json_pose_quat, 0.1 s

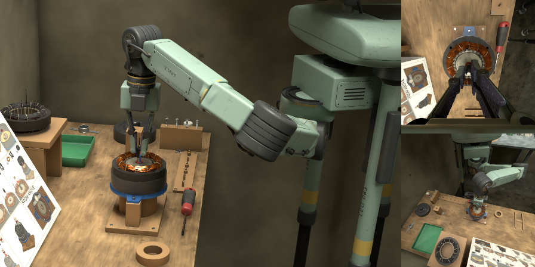R 625 -52 178, 0 0 -100, -92 39 0, 11. Base. Camera 994 1333 768, -33 -87 -36, -94 33 6
{"arm": {"position": [0.625, -0.052, 0.178], "rotation": [0.001, -0.553, 0.833, -0.002], "gripper": 0.011}, "base": [0.000, 0.000, 0.000]}

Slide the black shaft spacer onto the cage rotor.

{"arm": {"position": [0.625, -0.052, 0.168], "gripper": 0.009}}
